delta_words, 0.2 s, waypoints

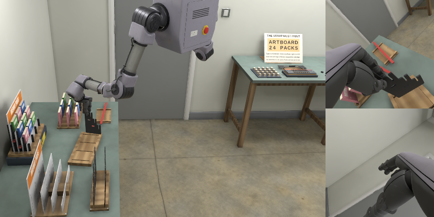R -21 567 2187, -26 80 54, -77 -51 39, 96, tips 15 -12 123, 26 105 124, 5 106 125, -16 106 122, -40 102 103. L -381 999 1646, 3 100 2, -16 3 -99, 0, tips 15 -39 124, 21 -52 126, 5 -52 125, -11 -47 122, -28 -49 110. Base. Camera 1189, 3 50 87, 100 -6 0

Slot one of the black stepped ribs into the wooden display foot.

R near 1 tipaway 0t500500500i500500500r500500500 L left 17 down 13 away 16 tipaway 1 ccw 6 tipleft 1t501489496i499507498m500503499r500499500l500500500 B500500500
